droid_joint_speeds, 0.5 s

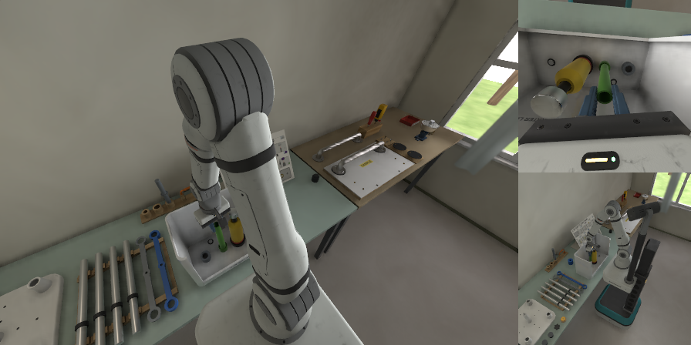R joints -9 17 141 1 22 -1, 382 51 207, 0 1 -100, -16 99 1, 24. Torso joints 535. Base. Head -32 45. Camera -9 107 849, 60 -37 -71, -53 -85 0

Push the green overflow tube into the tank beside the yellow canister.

[-0.01, 0.04, 0.01, -0.04, -0.05, 0.05, 1.00, -0.002, 0.000, 0.000, 0.000, 0.00, 0.00]
